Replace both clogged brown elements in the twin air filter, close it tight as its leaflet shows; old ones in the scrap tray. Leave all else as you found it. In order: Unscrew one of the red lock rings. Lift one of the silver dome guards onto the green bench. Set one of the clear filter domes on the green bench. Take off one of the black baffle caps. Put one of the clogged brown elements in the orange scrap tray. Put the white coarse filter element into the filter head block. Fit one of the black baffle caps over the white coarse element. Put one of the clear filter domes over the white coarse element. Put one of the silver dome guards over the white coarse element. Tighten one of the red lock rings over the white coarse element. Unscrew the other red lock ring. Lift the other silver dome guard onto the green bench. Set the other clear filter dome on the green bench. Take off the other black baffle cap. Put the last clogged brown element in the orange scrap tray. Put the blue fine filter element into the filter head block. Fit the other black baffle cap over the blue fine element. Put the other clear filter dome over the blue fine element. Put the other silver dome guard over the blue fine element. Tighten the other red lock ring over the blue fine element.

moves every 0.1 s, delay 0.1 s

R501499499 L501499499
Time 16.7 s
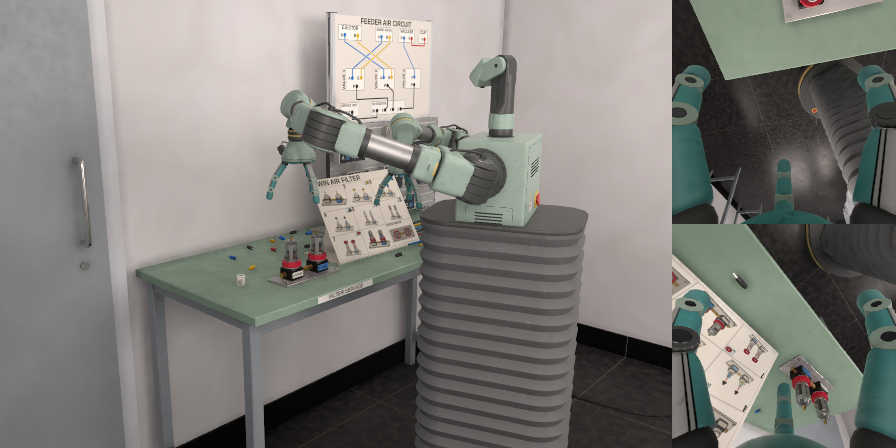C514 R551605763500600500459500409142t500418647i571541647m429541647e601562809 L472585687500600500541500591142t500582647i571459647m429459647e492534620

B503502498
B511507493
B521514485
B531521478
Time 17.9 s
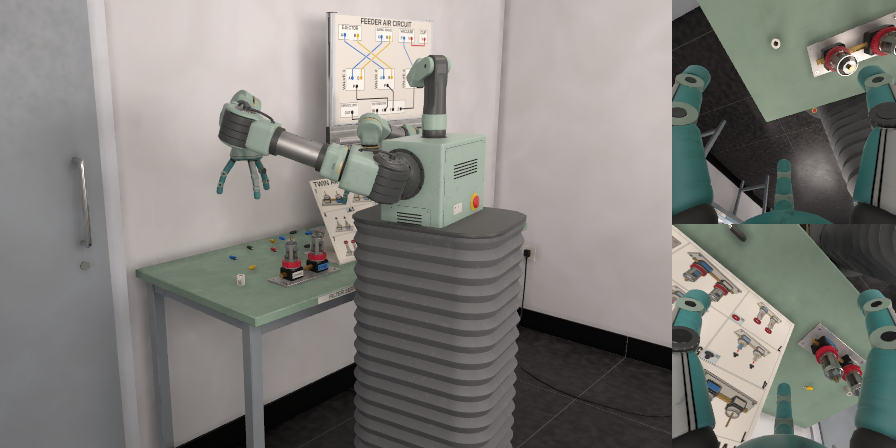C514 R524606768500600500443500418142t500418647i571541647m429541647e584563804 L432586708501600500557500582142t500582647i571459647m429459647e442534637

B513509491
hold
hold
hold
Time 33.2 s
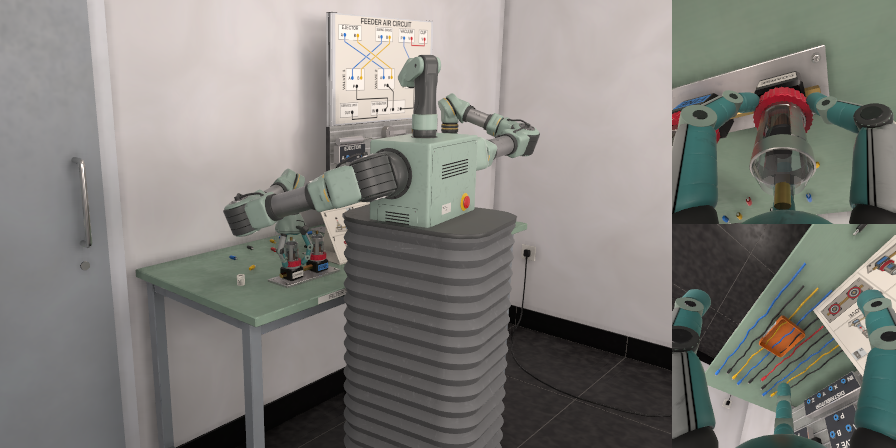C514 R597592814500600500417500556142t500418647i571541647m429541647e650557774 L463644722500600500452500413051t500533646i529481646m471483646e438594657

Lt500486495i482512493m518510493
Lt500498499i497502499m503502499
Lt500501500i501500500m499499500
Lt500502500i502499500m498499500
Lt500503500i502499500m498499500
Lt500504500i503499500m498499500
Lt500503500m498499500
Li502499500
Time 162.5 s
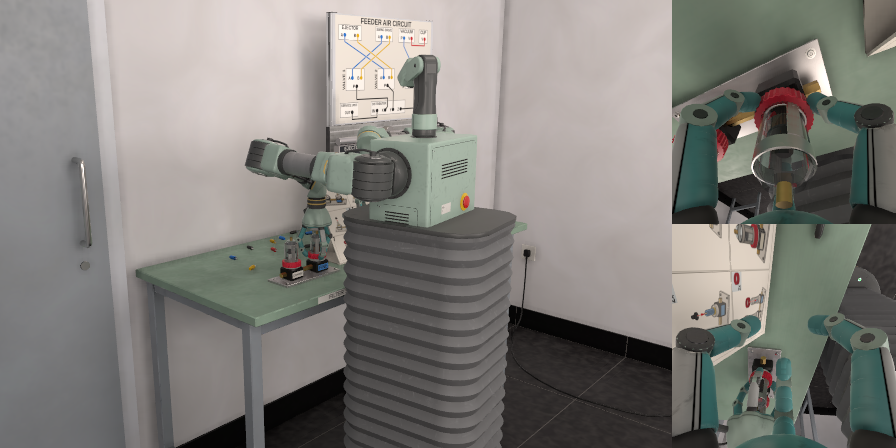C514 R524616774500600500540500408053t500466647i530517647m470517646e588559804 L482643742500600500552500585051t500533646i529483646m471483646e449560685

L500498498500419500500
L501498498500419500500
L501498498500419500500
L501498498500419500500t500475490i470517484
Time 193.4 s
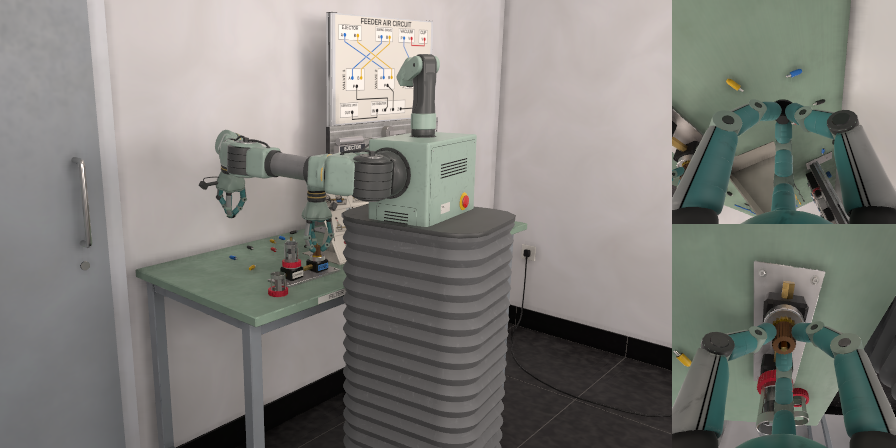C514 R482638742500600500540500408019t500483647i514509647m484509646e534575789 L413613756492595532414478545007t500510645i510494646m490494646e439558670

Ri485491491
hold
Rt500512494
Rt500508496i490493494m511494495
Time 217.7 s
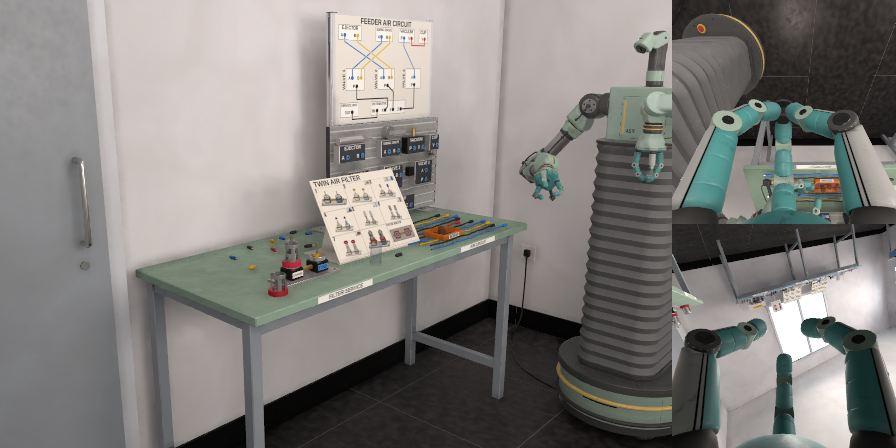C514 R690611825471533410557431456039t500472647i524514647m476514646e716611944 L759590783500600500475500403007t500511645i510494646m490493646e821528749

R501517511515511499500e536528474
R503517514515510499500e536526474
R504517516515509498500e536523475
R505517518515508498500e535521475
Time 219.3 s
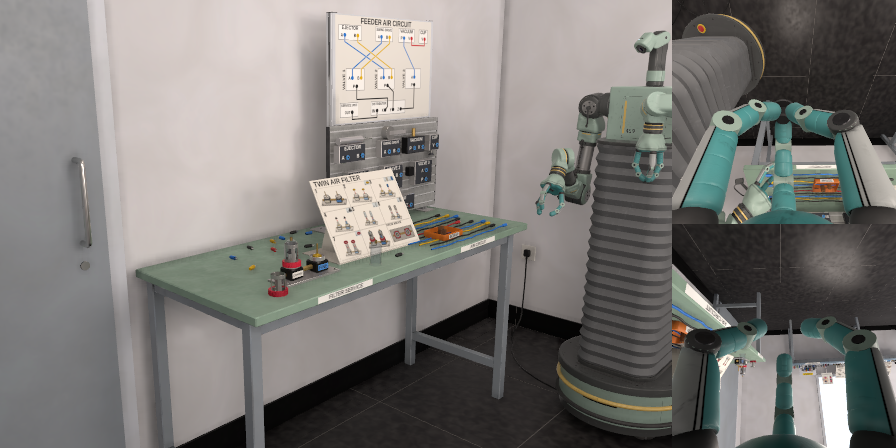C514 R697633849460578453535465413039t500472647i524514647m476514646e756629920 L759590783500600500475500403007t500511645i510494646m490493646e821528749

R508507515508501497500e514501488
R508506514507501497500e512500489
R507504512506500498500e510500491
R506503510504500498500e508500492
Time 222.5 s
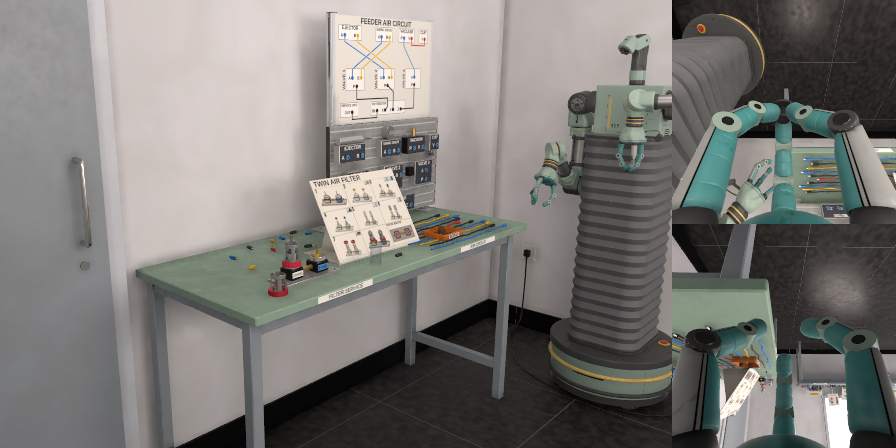C514 R711636916464584461534473410039t500472647i524514647m476514646e772629979 L771590844500600500477500403007t500511646i509492645m490494646e833528812

B495495500
B500494500
B501488500
Lt499480488m536515469 B500479500
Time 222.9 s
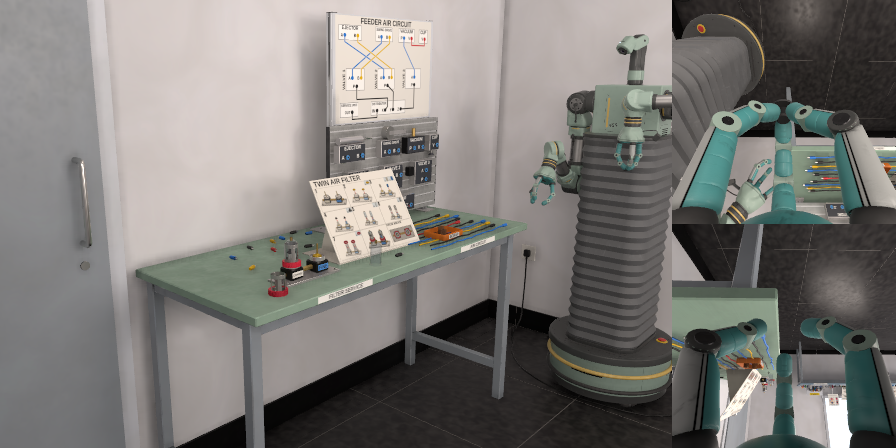C514 R711636918463585461534474410039t500472647i524514647m476514646e771629982 L771591846500600500477500403007t500511646i510493646m490494646e832528815

B500472500
B500464500
Lt499480488i466518470 B500458500
Lt499480488 B500452500
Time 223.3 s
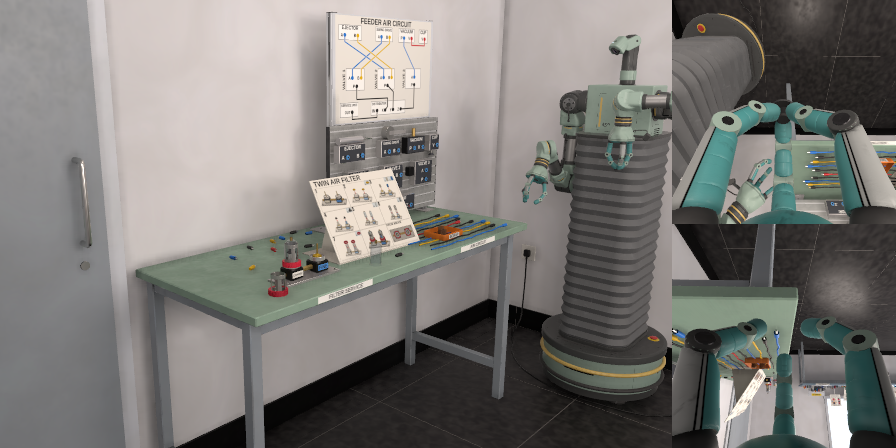C514 R702636928463585461534473410039t500472647i524514647m476514646e761629993 L762590856500600500477500403007t500511646i510493646m490493646e821528825

Lt499479488 B500447500
Lt499479488 B500442500
Lt499479488 B500438500
Lt499479487 B500435500
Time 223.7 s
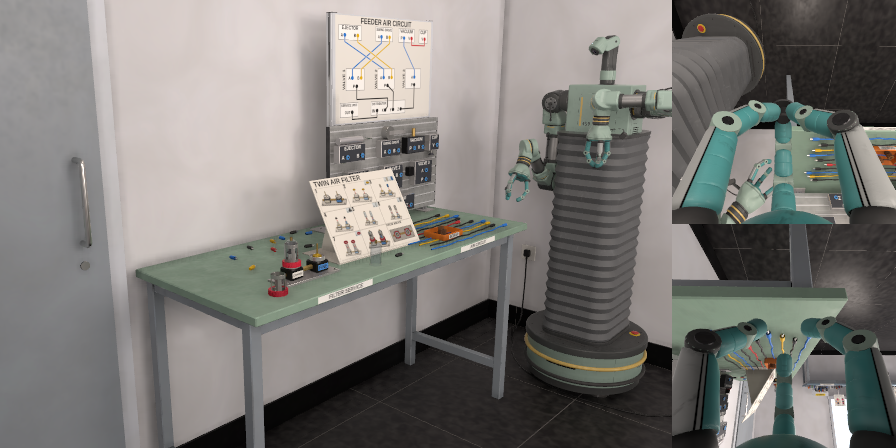C514 R686636943463585461534474410039t500472647i524514647m476514646e744629999 L745590871500600500477500403007t500511646i510493646m491493646e804528841

B500432499
B500429499
B500428500
R500499501 B500428500
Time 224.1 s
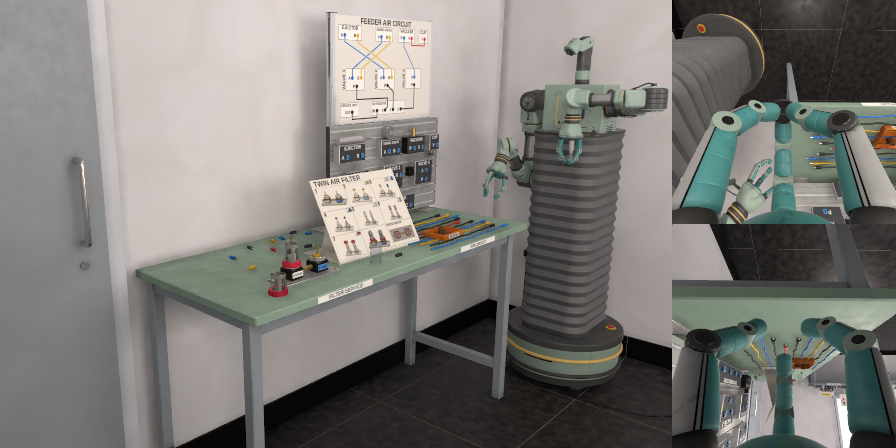C514 R665636963463585461534473410039t500472647i524514647m476514646e723629999 L724590891500600500477500403007t500511646i510493646m491493646e783528861

B500429500
Lt499479487i467518470 B500431500
Lt499479487 B500433500
Lt499479487 B500436500
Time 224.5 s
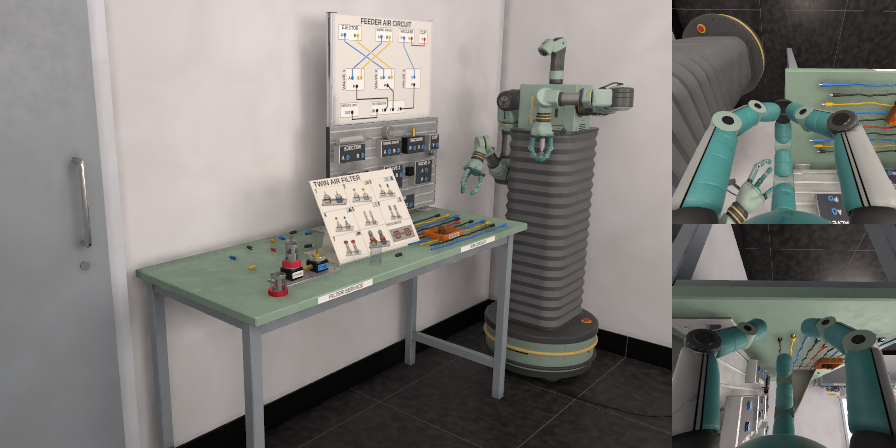C514 R646636981464585461534473410039t500472647i524514647m476514646e707629999 L705590909500600500477500403007t500511646i510493646m491493646e768528876

Lt499479486 B500439500
Lt499478486 B500444500
Lt499478486 B500449499
Lt499479487 B500455499
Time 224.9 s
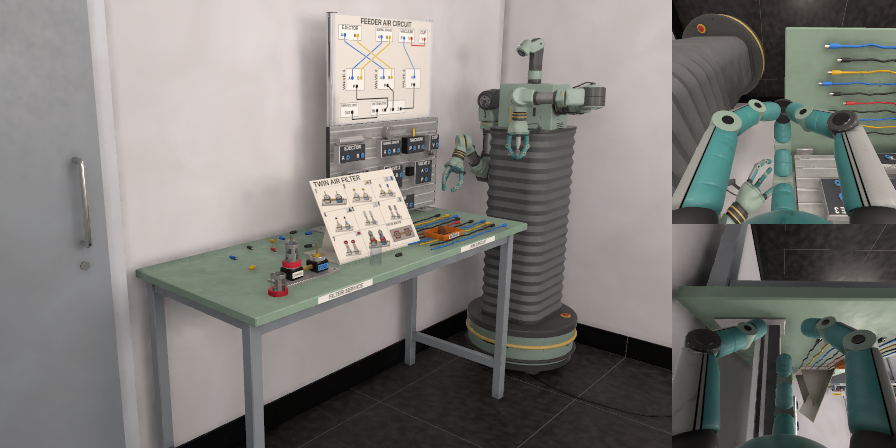C514 R625636999464585461534473410039t500472647i524514647m476514646e685629999 L685590929500600500477500403007t500511646i510494646m491493645e745528898

Lt499479487i466518470 B500460500
Lt499479487m535516470 B500467501
Lt499478487 B500475500
Lt499478487 B500482500
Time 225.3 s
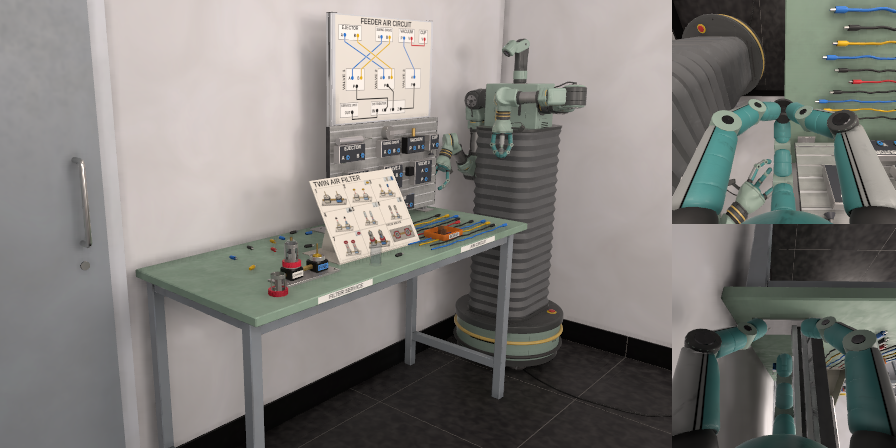C514 R615636999464585461534473410039t500472647i524514647m476514646e676629999 L674590939500600500477500403007t500511646i511494646m491493645e737528906

B500489500
hold
Lt499478486i465517470m533517470
hold
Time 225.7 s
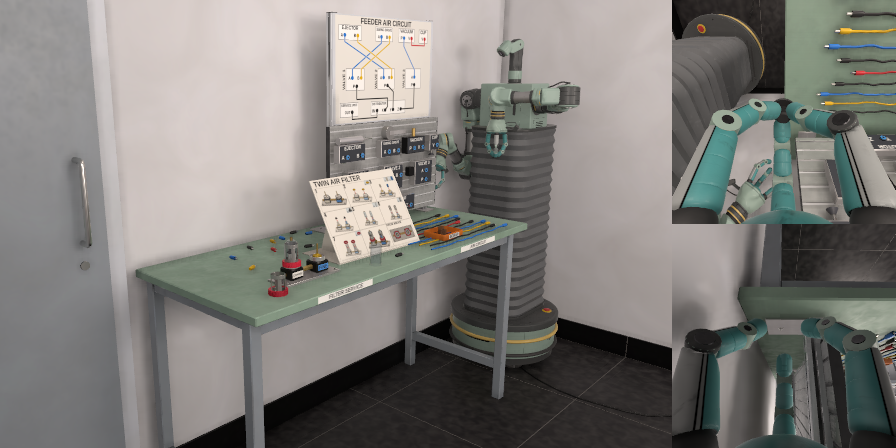C514 R611636999464585461534473410039t500472647i524514647m476514646e673629999 L671590942500600500477500403007t500511646i511494646m492493645e733528909

hold
hold
hold
R496500499t500507500i493496499m505497500
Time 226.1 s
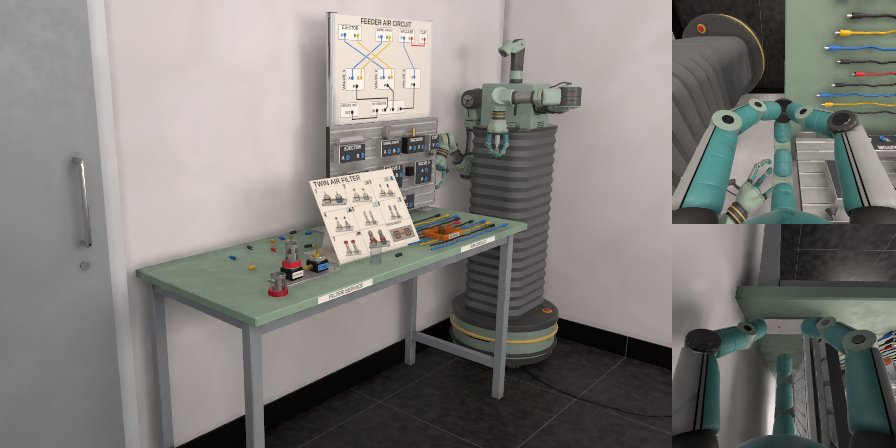C514 R612636999463585461534473410039t500472647i524514647m476514646e673629999 L671590942500600500477500403007t500511646i511494646m492493645e733528909

R492500497500500501500t500512500i489494499m510494500
R488501494t500512500i489494500m510494500
R486501493500501502500t500502499i498499499m502498499 Lt499477485i465516470m533517471
R486501493t500506498i492495497m507495497
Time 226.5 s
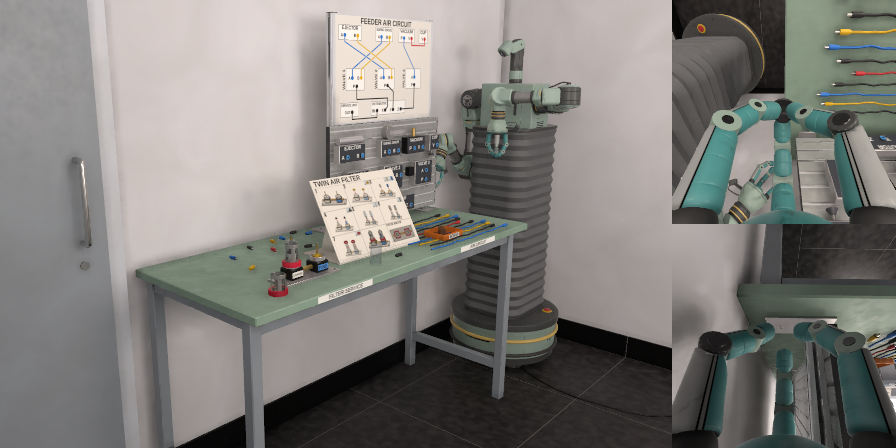C514 R610637999463584461534474410020t500483647i515509647m484510647e671629999 L671590942500600500477500403007t500511646i511494646m492493645e733528909

R485501493499501502500t500501499i498499499m501499499
R485501493t500506498i493496497m507496497
R485501493t500509496i490494494m511494494
R485501491499501501500t500511495i487492492m513493493
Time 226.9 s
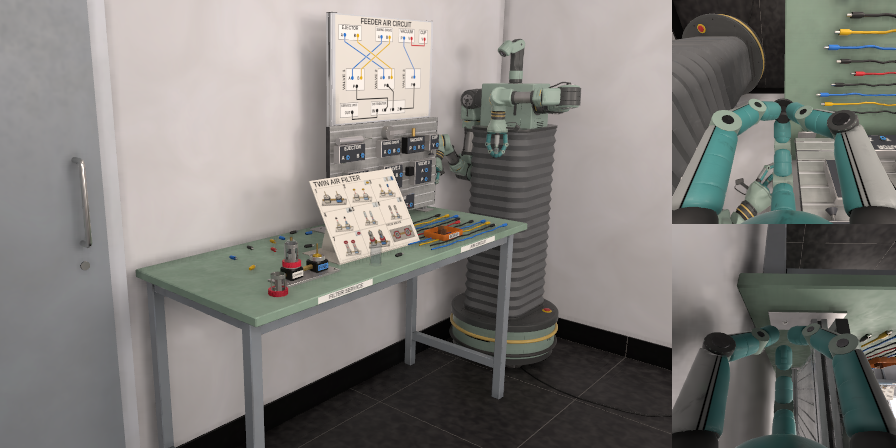C514 R604637999461584461534474410007t500488645i509505644m489506644e666629999 L671590942500600500477500403007t500511646i511494646m492493645e733528909

R484501490i491495495 Lm532518471
R483501487t500494503i506504504m494504504
R483501485499500501500t500496502i504502503m496503503
R482500484t500495502i505503503m495503503
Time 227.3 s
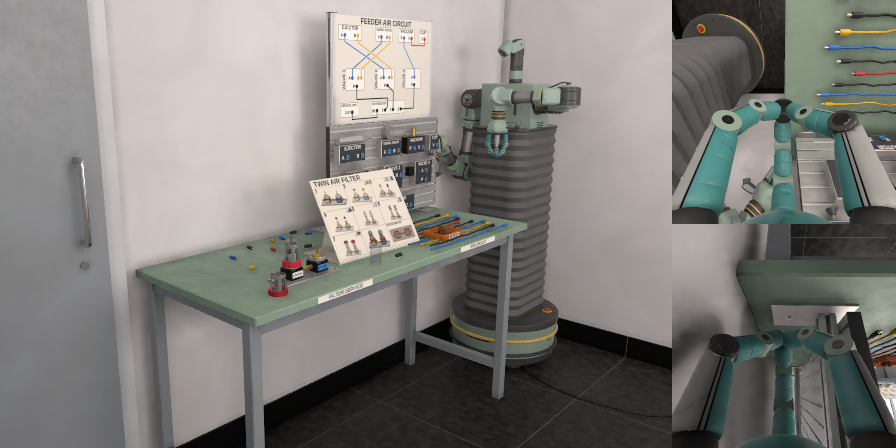C514 R599638999460583461533474410000t500491643i506503643m493504642e662629999 L671590942500600500477500403007t500511646i511494646m491493645e733528909

R483500483499500502500t500502500i497498499m503498499
R482500482t500507497i491495495m509495495
R482500481t500508496i490494494m510494494
R479500480t500496502i505503503m495503503
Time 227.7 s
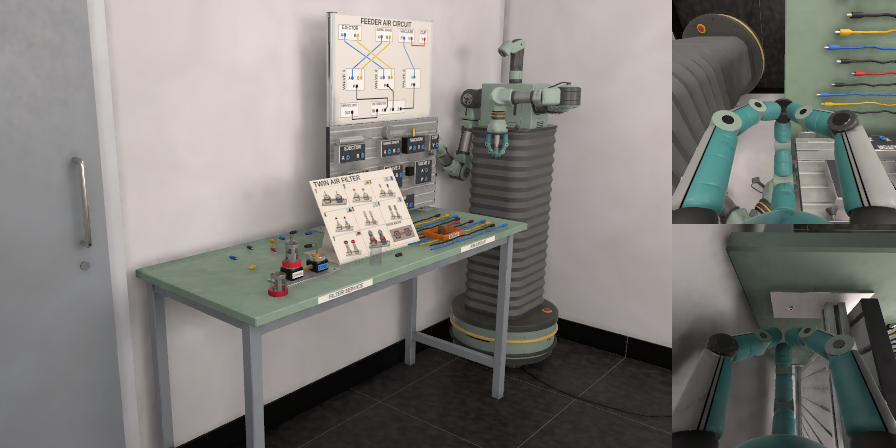C514 R593639999459582460534473410000t500491644i506503643m493504643e655627999 L671590942500600500477500403007t500511646i511494646m491493645e733528909

R478500479
R477500478 Lm532518472
R477500477
R476500477
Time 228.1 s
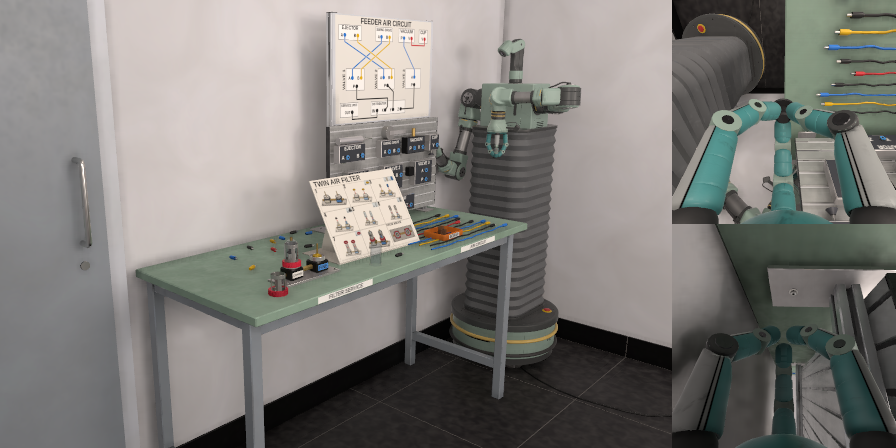C514 R586639994459582460534473410010t500487646i511506646m488507646e648625999 L671590942500600500477500403007t500511646i511494646m491493645e733528909

R476500477i501501500
R474499477
R473500478
R474500480
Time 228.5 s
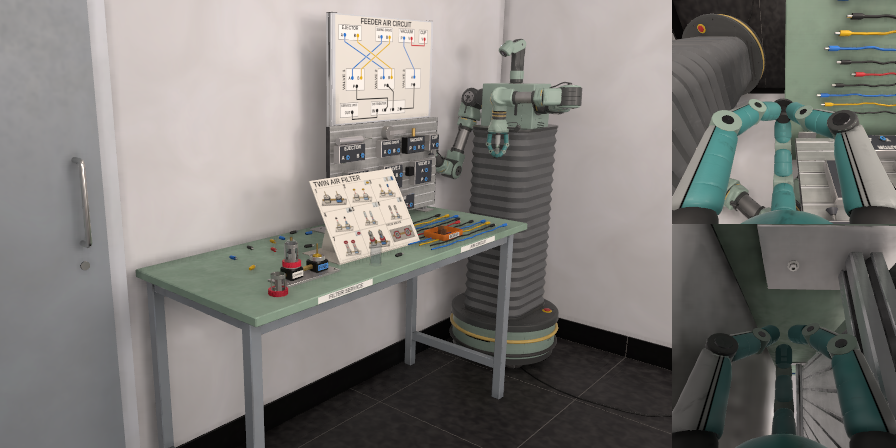C514 R579640986459582460534473410012t500486646i512507646m488507646e642622999 L672590941500600500477500403007t500511646i511494646m491494645e733528909

R476500485
R481498491
hold
hold
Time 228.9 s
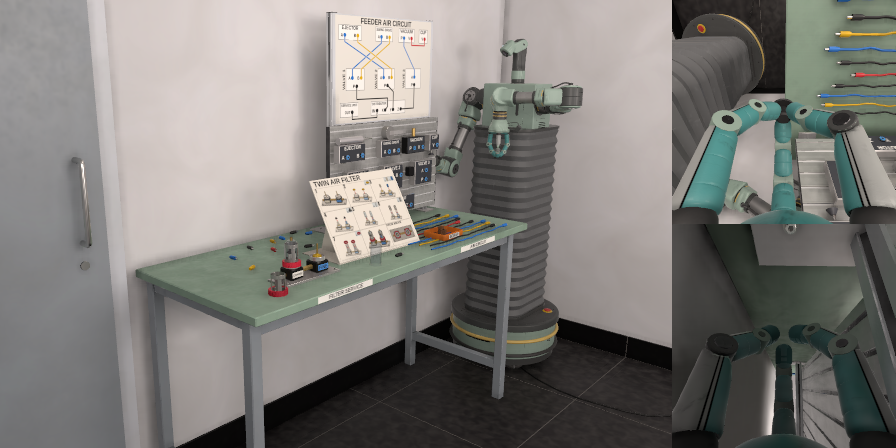C514 R574640980459582460534473410012t500486646i512507646m488507646e638620999 L672590941500600500477500403007t500511646i511494646m491494645e732528909

hold
Lm531518473
hold
hold
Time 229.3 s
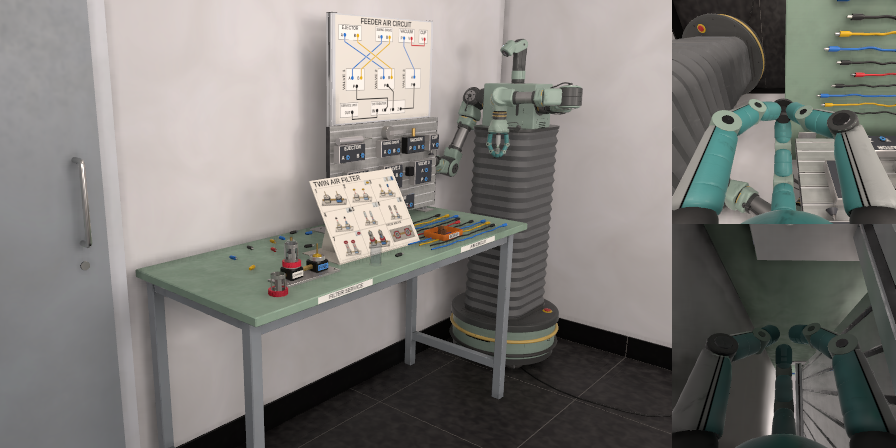C514 R574641979459582460534473410012t500486646i512507646m488507646e637620999 L672590941500600500477500403007t500511646i511494646m491494645e732528910

hold
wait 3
Re501499495
R491496504e507500489
R493496503e515501480
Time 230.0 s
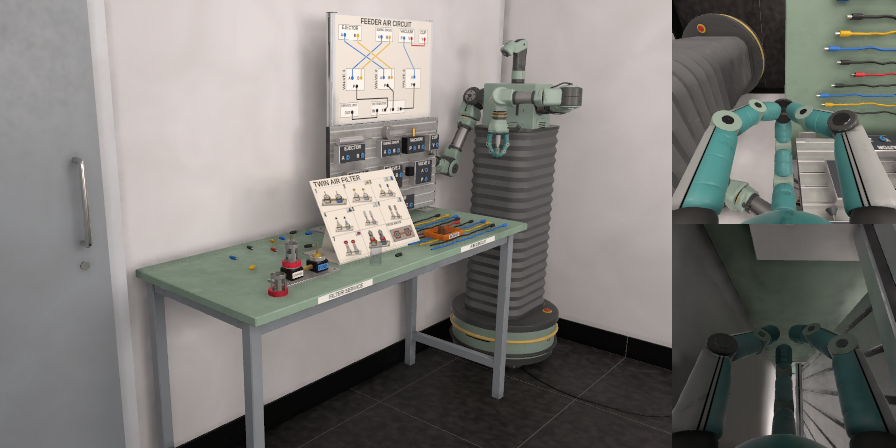C514 R573640980459582460534473410012t500486646i512507646m488507646e637620999 L672590942500600500477500403007t500511646i510494646m491494645e731528910

R500499500e522502475
R505498498e520501478
hold
hold
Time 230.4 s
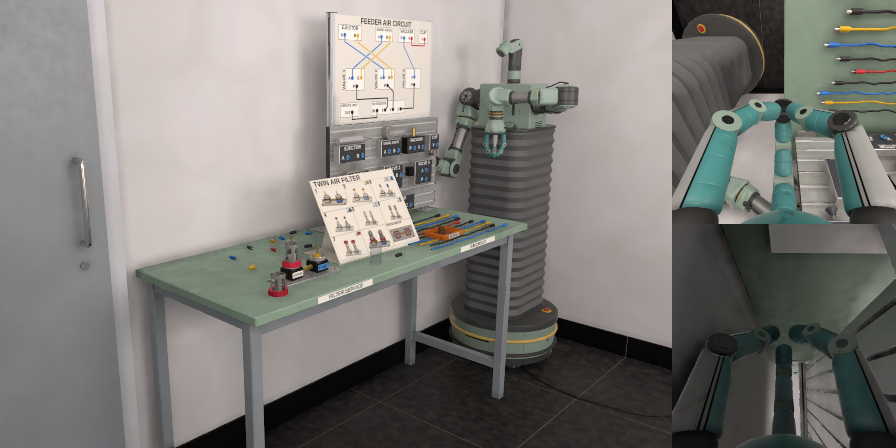C514 R571640980459582460534473410012t500486646i512507646m488507646e644620999 L670590942500600500477500403007t500511646i510494646m491494645e733528909

hold
hold
hold
hold
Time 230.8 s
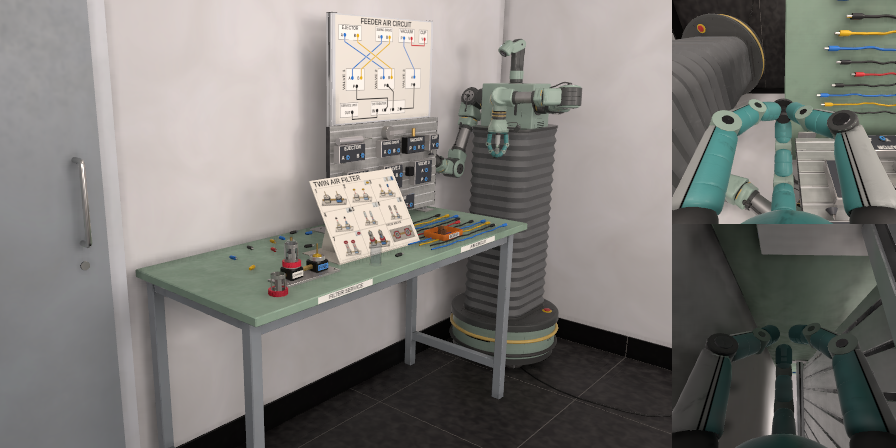C514 R573640979459582460534473410012t500486646i512507646m488507646e644620999 L671590942500600500477500403007t500511646i510494646m491494645e733528909

hold
R499498499 Lt500476484m531519473
R497497496
R494497494
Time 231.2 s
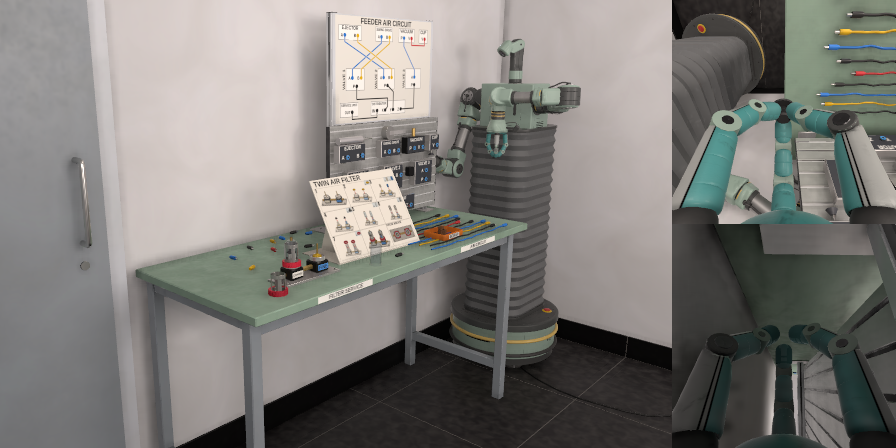C514 R572640979459582460534473410012t500486646i512507646m488507646e644620999 L671590942500600500477500403007t500511646i510494646m491494645e733528909

R492497492t500495500i504502500m496502500
R491496491t500488500i510506500m490506500
R491496491499501499500
R491495490
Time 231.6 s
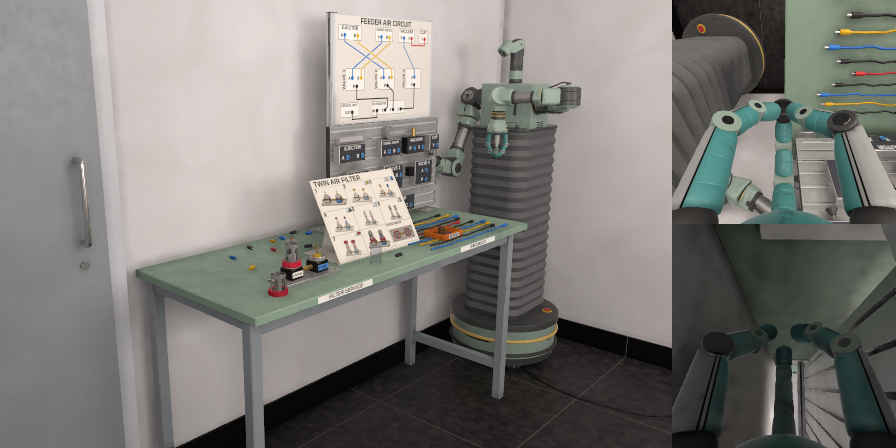C514 R570640977459582460534473410020t500481646i516509646m484509646e642619999 L671590942500600500477500403007t500511646i510493646m491494646e733528909

R491495491
R491495490500501499500
R491495490
R491495490499501499500
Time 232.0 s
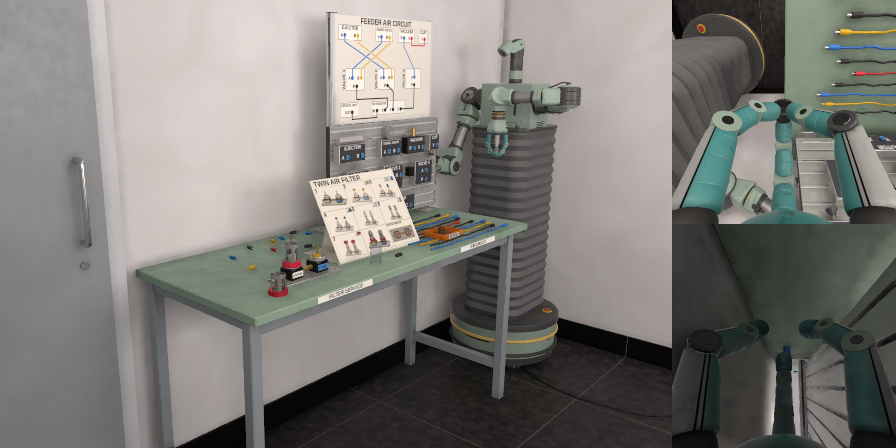C514 R567639974459582460533472410035t500474646i522513646m478513646e639617999 L671590942500600500477500403007t500511646i510493646m490494646e733528909

R491495490499501499500
R491495491
R491495491499501499500
R491495490 Li466518470m531518473
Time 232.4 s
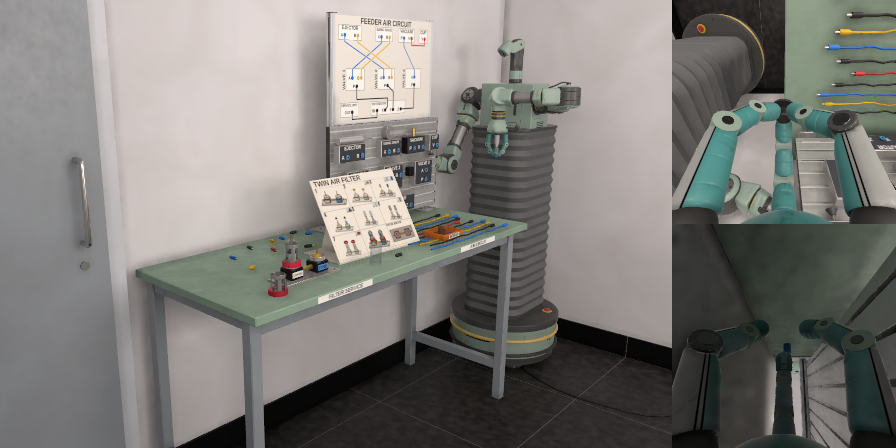C514 R563638970460582460531472409035t500474646i522513646m478513646e636614999 L671590942500600500477500403007t500511646i510493646m490494646e733528909

R491495490499502499500
R491495490
R491495490
R491495490500501499500
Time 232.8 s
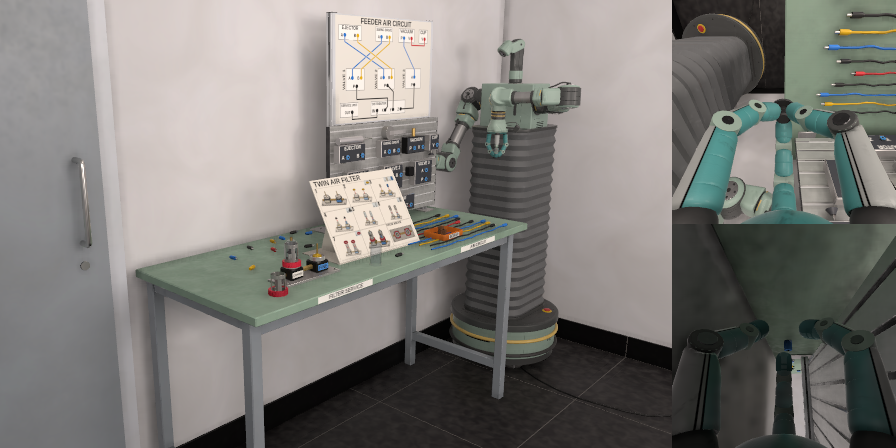C514 R560637967460583460530471409035t500474646i522513646m478513646e633611999 L671590942500600500477500403007t500511646i510494646m491494646e733528909

R491495491
R491495491499501499500
R492495492
R495496494
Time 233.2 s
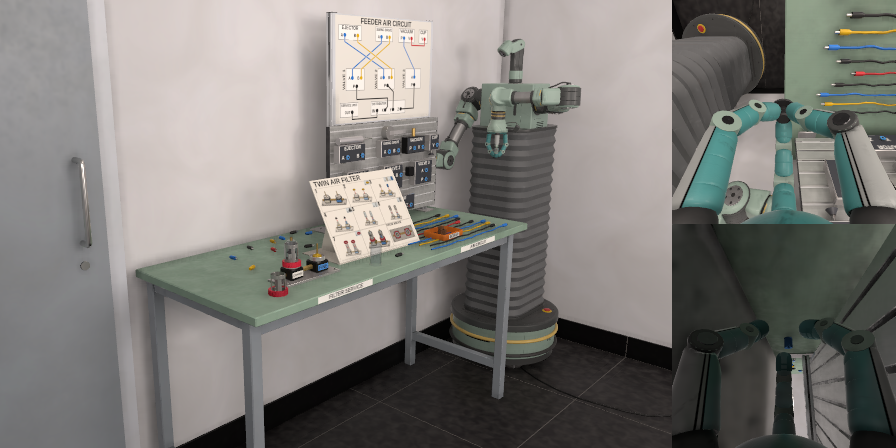C514 R557636963460583461528470409035t500474646i522513646m478513646e630608999 L671590942500600500477500403007t500511646i510494646m490494646e733528909

hold
hold
hold
R500498501 Li467519471
R499496499500501499500
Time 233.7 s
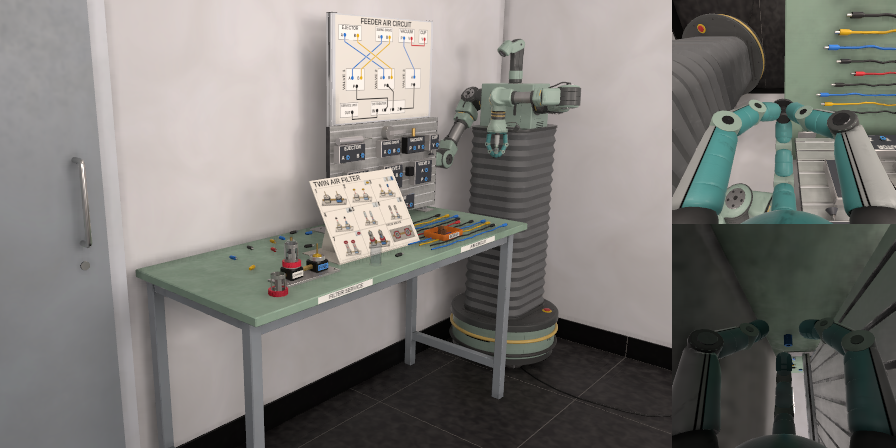C514 R556635961460583460528470409035t500474646i522513646m478513646e628606999 L671590942500600500477500403007t500511646i510493646m491494646e733528909

R497490494501501498500
R494481487501502496500e483477484
R490470480502503494500e474465479
R487461478502504493500e467454475
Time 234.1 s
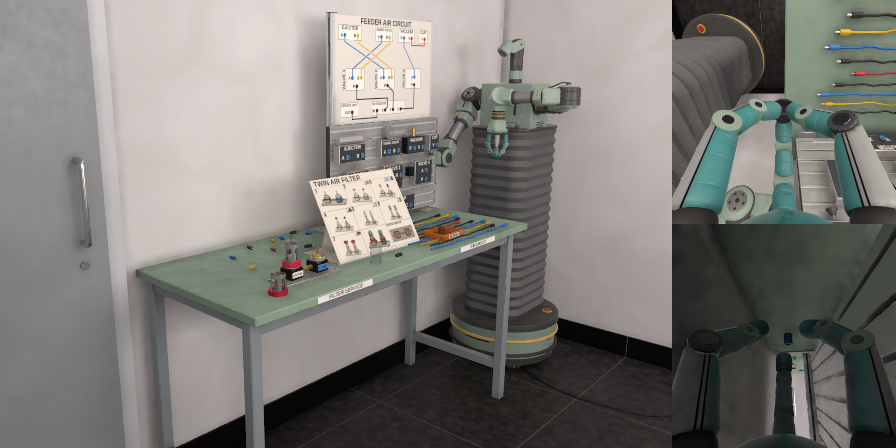C514 R555633960462584461527470409035t500474646i522513646m478513646e627604999 L671590942500600500477500403007t500511646i511495646m491494646e733528909

R485454478503506492500e465446473
R485450483504507492500e467442475
R486451489504507493500e470443477
R488457494504506495500e477450483
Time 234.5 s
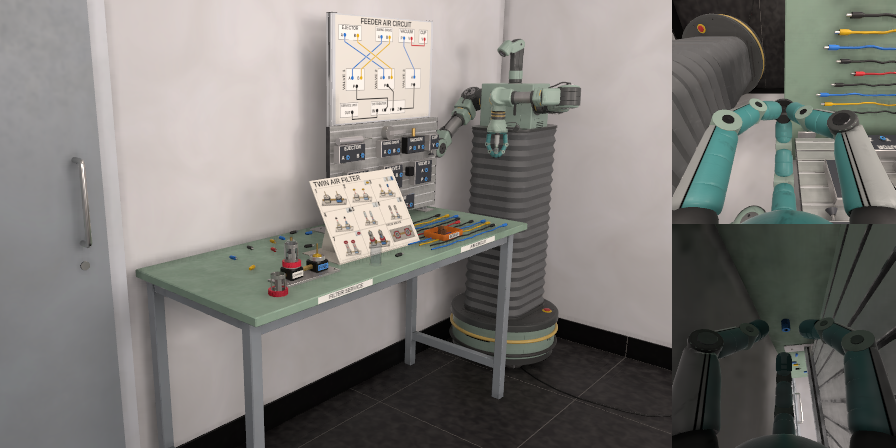C514 R550619952467588467518471406035t500474646i522513646m478513646e614585999 L671590942500600500477500403007t500511646i511495646m491494646e733528909

R492468498503505497500e483462488
R496481500
hold
hold
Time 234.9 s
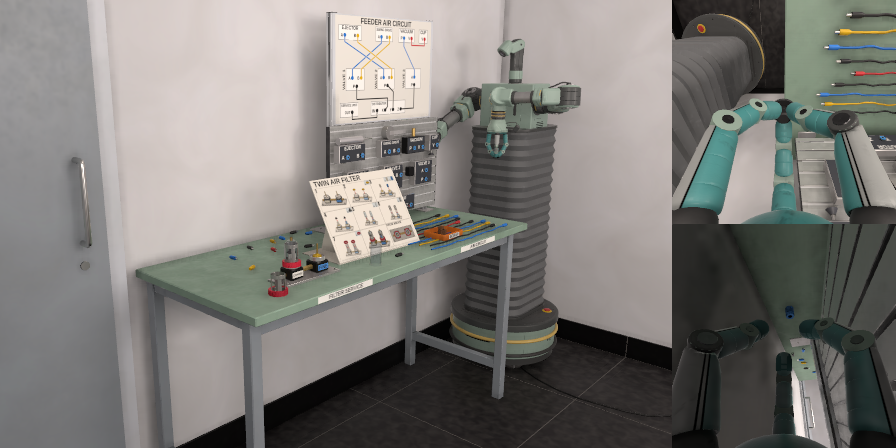C514 R547609950469591471512474404035t500474646i522513646m478513646e611576999 L671590942500600500477500403007t500511646i511495646m491494646e733528909

Li466516471m531518474
hold
hold
hold
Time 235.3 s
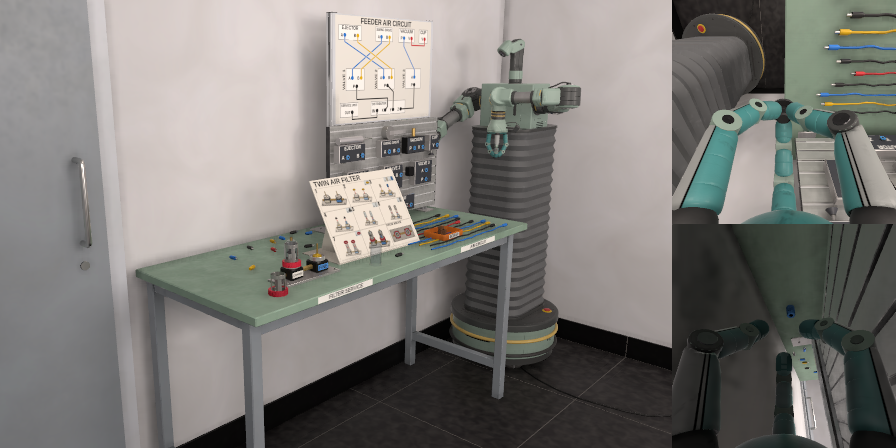C514 R547609950469591471511474404035t500474646i522513646m478513646e611576999 L671590942500600500477500403007t500511646i511495646m490494646e733528909

hold
R502497502
R503497502
hold
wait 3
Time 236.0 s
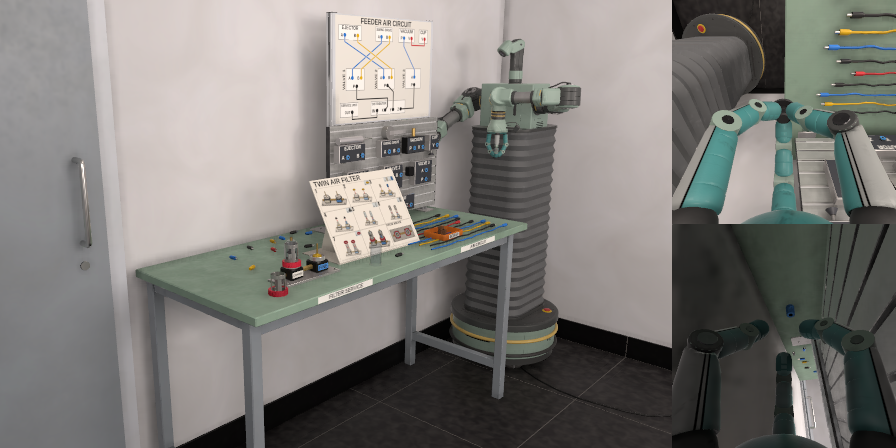C514 R547609951469591471511474404035t500474646i522513646m478513646e611577999 L671590942500600500477500403007t500511646i511494646m490494646e733528909

R501499502 B504500500
B512500500
B522500500
R498501499500500499500 B531500501
B538500501
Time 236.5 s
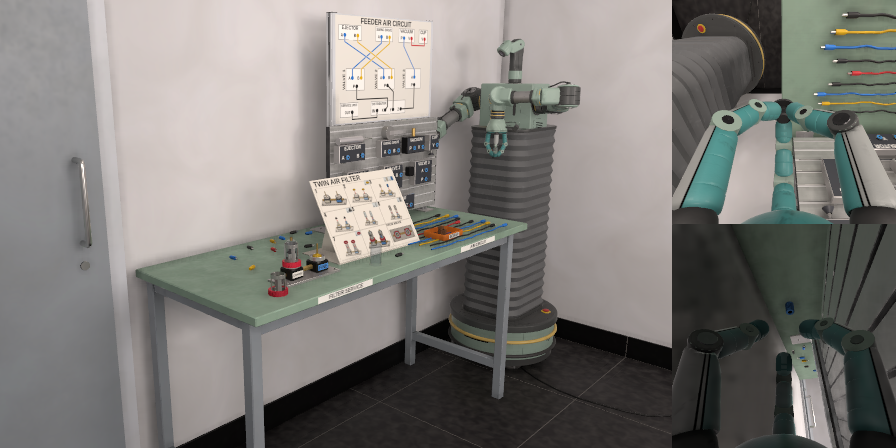C514 R544608947469590471512473404035t500474646i522513646m478513646e605576999 L668590938500600500477500403007t500511646i511494646m490494646e727528904

B543500501
B545500500
B545500500
B541500500
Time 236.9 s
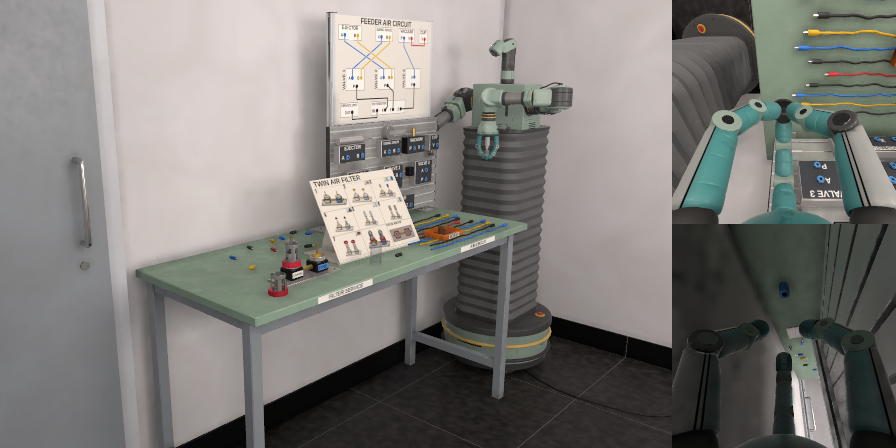C514 R532609934470591471512474404035t500474646i522513646m478513646e596576999 L656591926500600500477500403007t500511646i511494646m490494646e718528894

B535500501
B528500501
B519500500
B509500500
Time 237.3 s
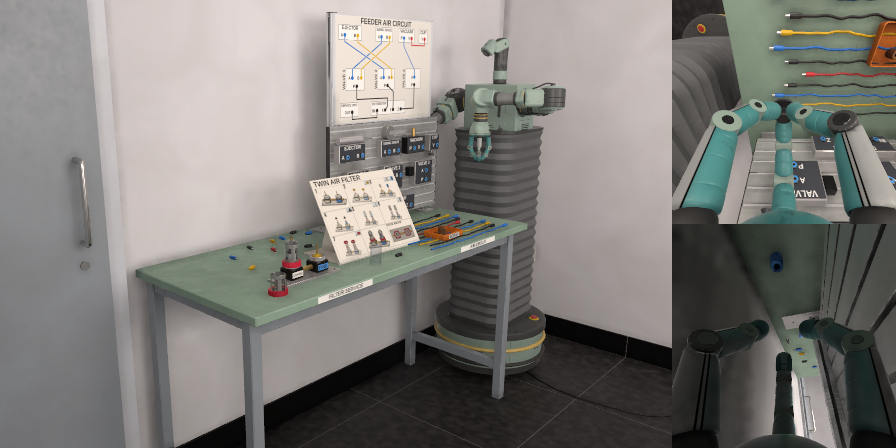C514 R522609923470591471512473404035t500474646i522513646m478513646e586577991 L646590915500600500477500403007t500511646i511494646m490494646e709528883

hold
hold
hold
hold
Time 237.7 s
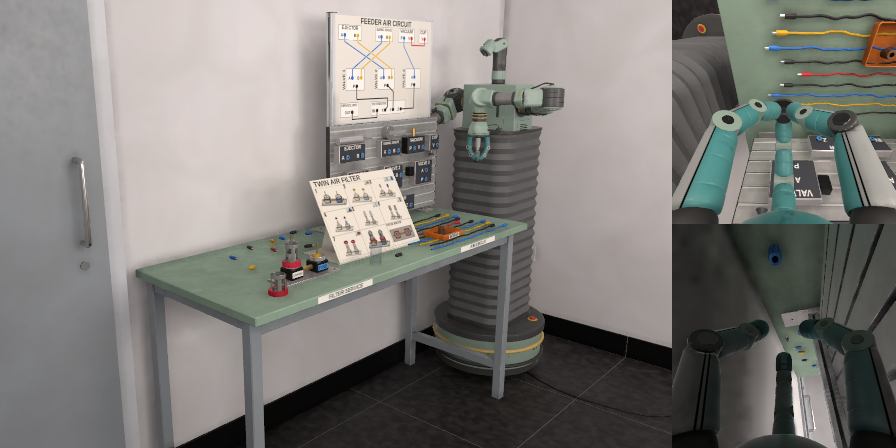C514 R521608922469591471512473404035t500474646i522513646m478513646e584577989 L645590914500600500477500403007t500511646i511494646m490494646e707528881

Lt500475483
hold
hold
hold
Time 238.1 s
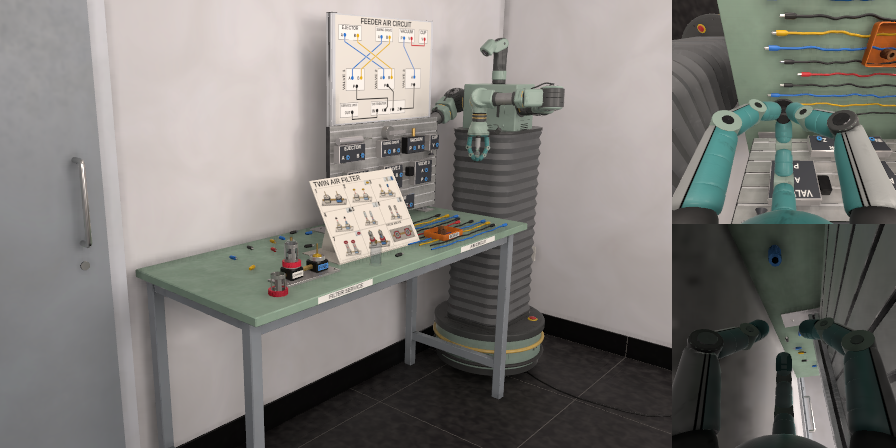C514 R520609922470591471512474404035t500474646i522513646m478513646e584576989 L644590913500600500477500403007t500511646i511494646m490494646e707528881

hold
hold
hold
hold
